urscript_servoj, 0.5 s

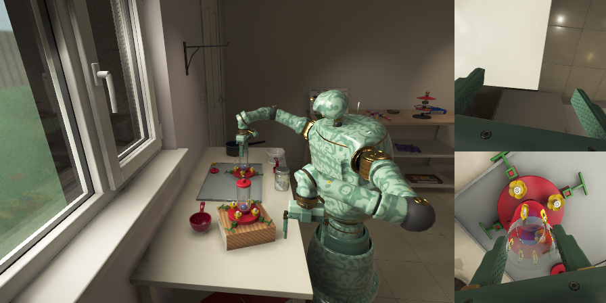R joints 128 70 -106 111 138 -114 115, 470 -362 951, 0 0 -100, 61 79 0, 56. L joints 100 73 -76 117 132 -127 152, 459 381 934, 6 11 -99, -90 44 0, 110. Torso joints 213. Base. Camera 826 1015 1525, -17 -91 -37, -98 20 -4
servoj([2.2365, 1.2182, -1.8553, 1.9305, 2.4059, -1.9946, 2.0153]) # right
rq_move(125) # right
servoj([1.7468, 1.2802, -1.3220, 2.0440, 2.3024, -2.2236, 2.6448]) # left
rq_move(1) # left
set_torso([0.213])
set_base([0.000, 0.000, 0.0000])

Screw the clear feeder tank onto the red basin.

servoj([2.3479, 1.2091, -1.9915, 1.9317, 2.3999, -1.9314, 2.7150]) # right
rq_move(74) # right
set_base([0.000, 0.000, -0.0001])
